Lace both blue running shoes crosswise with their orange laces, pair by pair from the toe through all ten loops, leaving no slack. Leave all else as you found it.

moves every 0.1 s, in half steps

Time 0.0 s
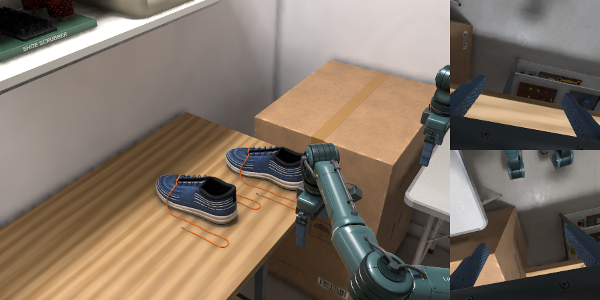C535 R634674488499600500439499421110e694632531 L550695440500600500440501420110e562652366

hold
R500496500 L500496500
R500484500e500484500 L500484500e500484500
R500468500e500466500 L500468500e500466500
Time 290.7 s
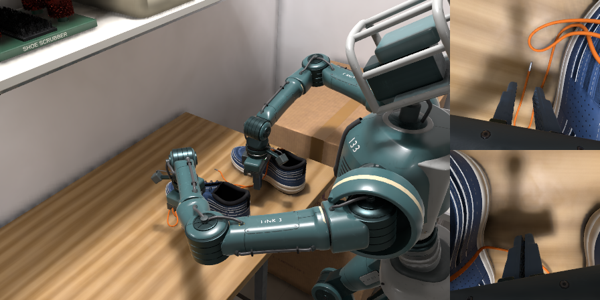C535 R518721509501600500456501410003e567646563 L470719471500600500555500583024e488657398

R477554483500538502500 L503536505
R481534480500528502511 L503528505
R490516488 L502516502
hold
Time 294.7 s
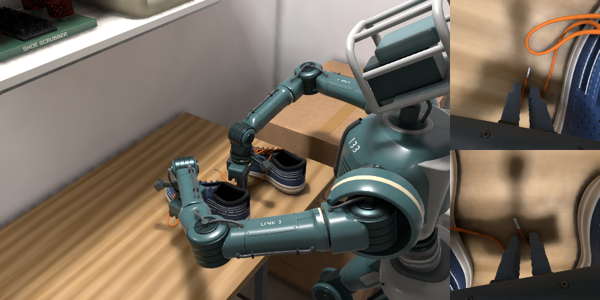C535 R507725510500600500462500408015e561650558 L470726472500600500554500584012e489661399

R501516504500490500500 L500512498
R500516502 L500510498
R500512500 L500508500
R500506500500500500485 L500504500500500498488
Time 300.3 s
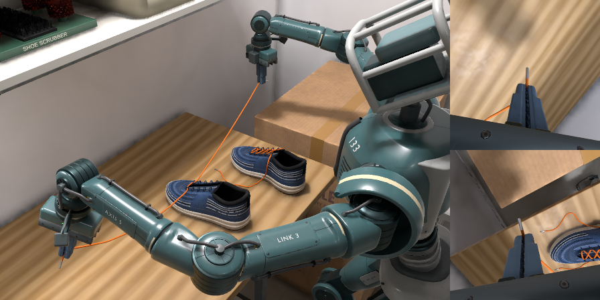C535 R527673599501600501562500422002e595633575 L410674406466594503408466519002e493642369

R504496509 L496496491
R504496509 L496496491
R506496509 L494496491
R500500500 L500500500
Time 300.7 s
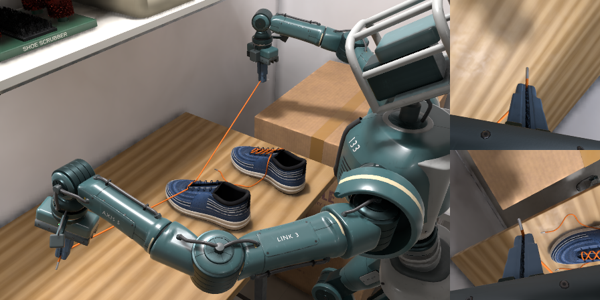C535 R527672600501600500562500422002e596633575 L410674405466594503408466519002e493641369

hold
hold
hold
hold
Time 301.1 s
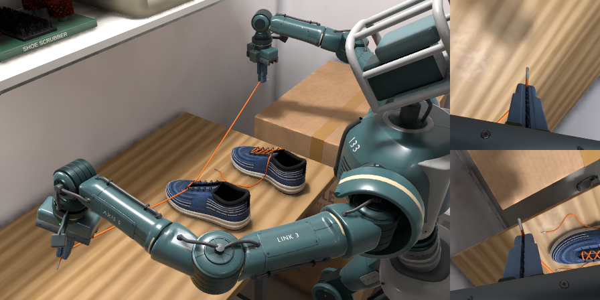C535 R527672600501600501562500422002e596633575 L410674405466594503408466519002e493641369

hold
hold
hold
R498494498503500505500 L501500504
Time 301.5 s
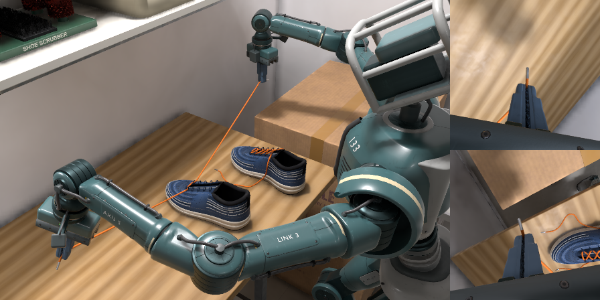C535 R527672600501600501562500422002e596633575 L410674405466594503408466519002e493642369

R486464479518504522500 L511500527500500498500
R472428456533508541500 L520500555
R461410438539512554500 L528500570501500496500
R452408428535514561500 L530502579503500494500
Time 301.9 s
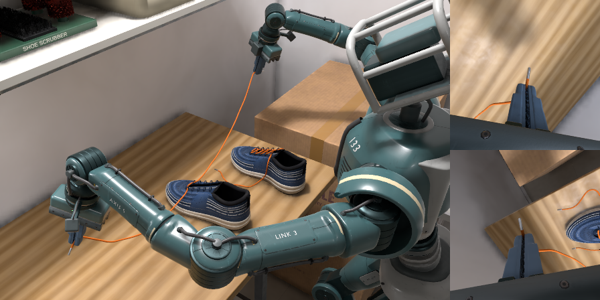C535 R520657590471592525550537422002e606632577 L415674416468595503407468518002e492642372

R445414414527516564500 L531502583503502492500
R441424404517518564500e507484497 L532502581503502492500
R436446397500518553500 L532502581503500494500
R433472390483516539500 L532502581503500494500
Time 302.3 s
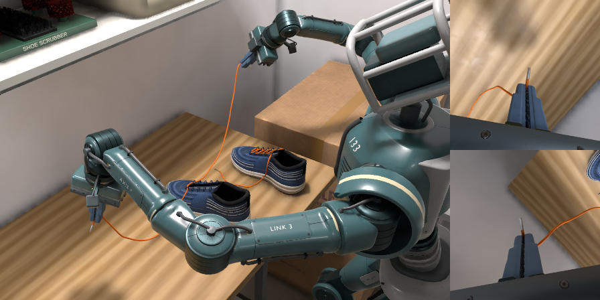C535 R508642569440571538519558421002e607629576 L422674434472596505406472518002e490642380

R431498390469516525500 L530504581501502494500e492492545
R429516389461516513500 L529504583501502494500
R428532397457520500500 L530500581503500494500
R427548409457526490500e399492461 L532502581503500492500
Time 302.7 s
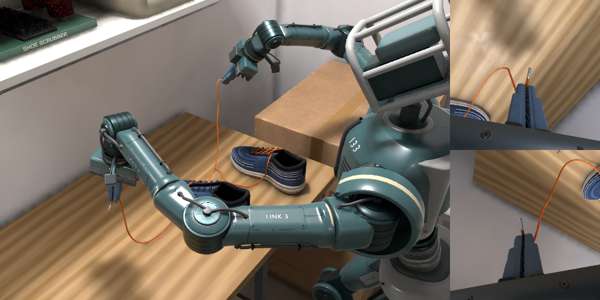C535 R492647546440576525503534406002e588627572 L429675452477597507405476518002e488641390

R426564427459532480500e393498450 L532502581503500492500
R425578443461538470500e390508437 L532502581503500494500
R428588450463542467500 L532504579503502494500
R434588451465544467500 L531506575503502492500
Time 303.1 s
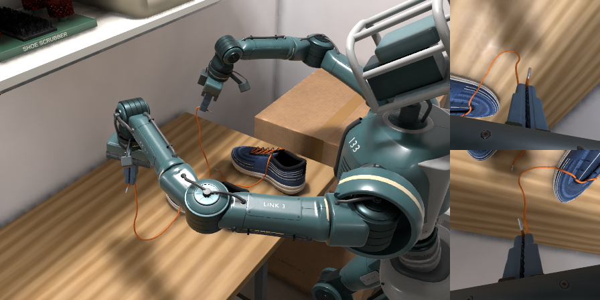C535 R476664533465593515479507402002e565628558 L436676469482598509404481519002e488641403

R444582449469546470500 L529508564508500491500
R455578447475550473500 L529512554512500490500
R468574443480554478500 L525520539517502487500
R478570441485558483500 L523526529519502483500
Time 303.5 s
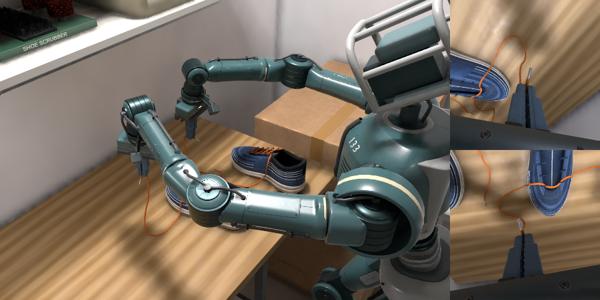C535 R467681521488599505444497417002e547636540 L442679479491598518402488518002e489643409

R487566441488560488500 L521530516524502482500
R493564438492562488500 L522534504528504481500
R496560442494556491500e477524447 L520538491533504478500e498546445
R497554451495546493500 L519542483535504474500e501550441
